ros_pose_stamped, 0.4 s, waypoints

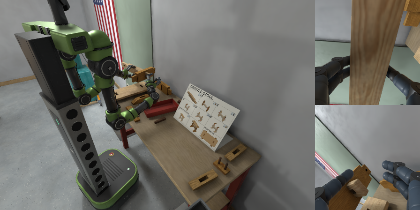R 599 -110 248, 90 41 15, 41 -68 -60, 52, tips 0 -34 145, 12 35 146, -12 35 146. L 633 195 216, 100 -1 0, 0 2 -100, 50, tips 0 34 145, 12 -32 146, -12 -33 146. Base. Camera -333 -956 833, 61 54 -57, 65 -76 -2
right_pose: {position: {x: 0.5990, y: -0.1100, z: 0.2476}, orientation: {x: -0.649, y: 0.074, z: -0.648, w: 0.391}}
right_gripper: {position: 0.0522}
right_thumb: {thumb_x: 0.0000, thumb_y: -0.0344, thumb_z: 0.1445}
right_index: {index_x: 0.0115, index_y: 0.0345, index_z: 0.1459}
right_middle: {middle_x: -0.0115, middle_y: 0.0354, middle_z: 0.1462}
left_pose: {position: {x: 0.6331, y: 0.1949, z: 0.2158}, orientation: {x: -0.494, y: 0.508, z: -0.497, w: 0.501}}
left_gripper: {position: 0.0496}
left_thumb: {thumb_x: 0.0000, thumb_y: 0.0344, thumb_z: 0.1447}
left_index: {index_x: 0.0115, index_y: -0.0320, index_z: 0.1464}
left_middle: {middle_x: -0.0115, middle_y: -0.0325, middle_z: 0.1461}
base: {forward: 0.0000, left: 0.0000, turn_left: 0.000}

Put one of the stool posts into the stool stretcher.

right_pose: {position: {x: 0.6096, y: -0.1336, z: 0.2695}, orientation: {x: -0.578, y: -0.121, z: -0.787, w: 0.176}}
right_gripper: {position: 0.0621}
right_thumb: {thumb_x: 0.0000, thumb_y: -0.0401, thumb_z: 0.1449}
right_index: {index_x: 0.0115, index_y: 0.0387, index_z: 0.1461}
right_middle: {middle_x: -0.0115, middle_y: 0.0395, middle_z: 0.1463}
left_pose: {position: {x: 0.6182, y: 0.1864, z: 0.2172}, orientation: {x: -0.463, y: 0.536, z: -0.535, w: 0.461}}
left_gripper: {position: 0.0351}
left_thumb: {thumb_x: 0.0000, thumb_y: 0.0041, thumb_z: 0.1349}
left_index: {index_x: 0.0115, index_y: -0.0100, index_z: 0.1405}
left_middle: {middle_x: -0.0115, middle_y: -0.0101, middle_z: 0.1404}
